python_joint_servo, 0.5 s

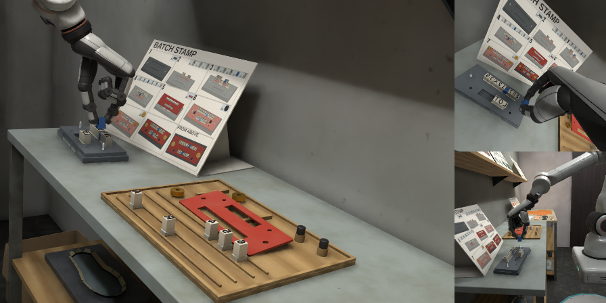R joints -12 -19 133 -28 39 17, 491 76 104, -4 -2 -100, 100 -6 -4, 0, tips 29 49 177, 30 83 178, 7 58 91, -14 53 83, -30 53 77. Torso joints 365. Base. Camera 16 -1037 388, 58 76 -27, 81 -58 12
arm.servo_j([-0.218, -0.323, 2.316, -0.494, 0.687, 0.305])
arm.gripper.move(0.000)
arm.move_thumb(0.029, 0.049, 0.177)
arm.move_index(0.030, 0.083, 0.178)
arm.move_middle(0.007, 0.058, 0.091)
arm.move_ring(-0.014, 0.053, 0.083)
arm.move_little(-0.030, 0.053, 0.077)
torso.move(0.365)
base.move(0.000, 0.000, 0.000)

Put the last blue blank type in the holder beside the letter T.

arm.servo_j([-0.515, -0.208, 2.296, -0.778, 0.737, 0.822])
arm.move_thumb(0.029, 0.054, 0.176)
arm.move_index(0.030, 0.078, 0.176)
arm.move_ring(-0.014, 0.054, 0.083)
arm.move_little(-0.029, 0.053, 0.078)
